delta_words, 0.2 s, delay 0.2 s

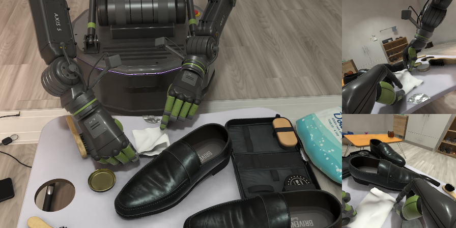R -80 603 530, 42 89 18, 38 0 -93, 0, tips 16 39 123, 17 54 124, 7 45 63, -10 42 57, -22 41 52. L -15 605 631, -39 79 -48, 4 54 84, 0, tips 15 -38 124, 16 -56 126, 6 -44 75, -10 -40 66, -22 -39 60. Camera 883, 0 67 74, 100 0 0

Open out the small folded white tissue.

R left 1 down 3 tipnear 1 cw 1t500502500i500498499m500500500r500500500l500500500 L down 2 tipaway 0 open 2t499504501i500500500m500500500r500500500l500500500
